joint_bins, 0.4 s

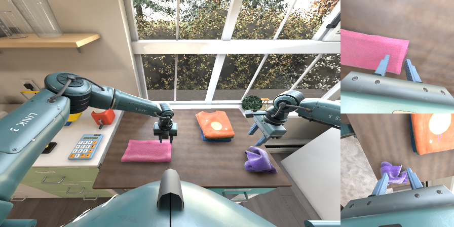R joints 91 75 -104 106 -93 77 -58, 413 -384 945, 0 1 -100, 100 0 0, 50. L joints 91 8 -123 82 -83 58 69, 460 23 852, 0 1 -100, -3 -100 -1, 43. Torso joints 445. Base. Head 0 43. Camera 112 0 1378, 73 0 -68, 0 -100 0

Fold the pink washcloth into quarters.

128 128 128 128 128 128 128 117 115 121 122 122 118 119 136 99 128 128 128 128 128 128
